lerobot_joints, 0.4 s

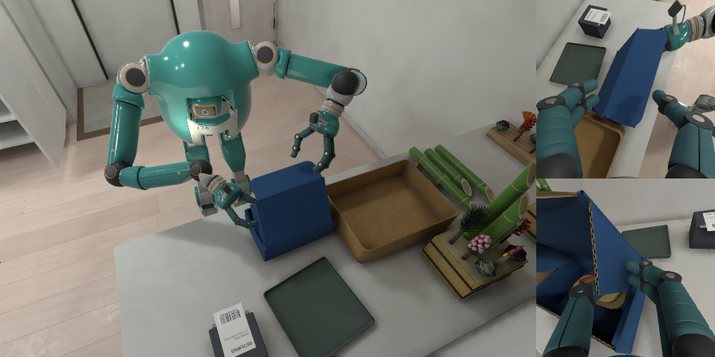R joints 62 36 -46 108 7 -48 152, 611 29 119, 80 52 -30, 48 -85 -20, 0, tips 0 -9 146, 12 8 146, -12 9 146. L joints 71 73 -19 104 -82 78 -113, 549 207 265, 36 -56 -75, -90 -41 -13, 75, tips 0 47 145, 12 -46 147, -12 -46 146. Torso joints 427. Base. Camera 1093 -94 897, -61 21 -76, 31 95 1
{"right_j1.pos": 61.9, "right_j2.pos": 35.6, "right_j3.pos": -46.4, "right_j4.pos": 108.4, "right_j5.pos": 6.7, "right_j6.pos": -48.1, "right_j7.pos": 151.7, "right_grip.pos": 0, "right_thumb_x.pos": 0.0, "right_thumb_y.pos": -8.9, "right_thumb_z.pos": 145.7, "right_index_x.pos": 11.5, "right_index_y.pos": 7.5, "right_index_z.pos": 146.1, "right_middle_x.pos": -11.5, "right_middle_y.pos": 9.2, "right_middle_z.pos": 146.3, "left_j1.pos": 70.6, "left_j2.pos": 72.8, "left_j3.pos": -19.3, "left_j4.pos": 104.4, "left_j5.pos": -81.7, "left_j6.pos": 78.0, "left_j7.pos": -112.7, "left_grip.pos": 60, "left_thumb_x.pos": 0.0, "left_thumb_y.pos": 46.7, "left_thumb_z.pos": 145.3, "left_index_x.pos": 11.5, "left_index_y.pos": -45.7, "left_index_z.pos": 146.8, "left_middle_x.pos": -11.5, "left_middle_y.pos": -45.6, "left_middle_z.pos": 146.4, "t1.pos": 427.0, "forward.pos": 0.0, "left.pos": 0.0, "turn_left.pos": 0.0}

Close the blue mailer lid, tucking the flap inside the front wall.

{"right_j1.pos": 61.9, "right_j2.pos": 35.7, "right_j3.pos": -46.4, "right_j4.pos": 108.2, "right_j5.pos": 6.8, "right_j6.pos": -47.7, "right_j7.pos": 151.7, "right_grip.pos": 0, "right_thumb_x.pos": 0.0, "right_thumb_y.pos": 2.3, "right_thumb_z.pos": 140.5, "right_index_x.pos": 11.5, "right_index_y.pos": 5.0, "right_index_z.pos": 145.2, "right_middle_x.pos": -11.5, "right_middle_y.pos": 3.2, "right_middle_z.pos": 144.9, "left_j1.pos": 87.9, "left_j2.pos": 58.7, "left_j3.pos": -32.0, "left_j4.pos": 89.2, "left_j5.pos": -87.0, "left_j6.pos": 88.1, "left_j7.pos": -125.0, "left_grip.pos": 60, "left_thumb_x.pos": 0.0, "left_thumb_y.pos": 47.0, "left_thumb_z.pos": 145.3, "left_index_x.pos": 11.5, "left_index_y.pos": -46.3, "left_index_z.pos": 146.6, "left_middle_x.pos": -11.5, "left_middle_y.pos": -45.7, "left_middle_z.pos": 146.3, "t1.pos": 426.9, "forward.pos": 0.1, "left.pos": -0.1, "turn_left.pos": 0.0}
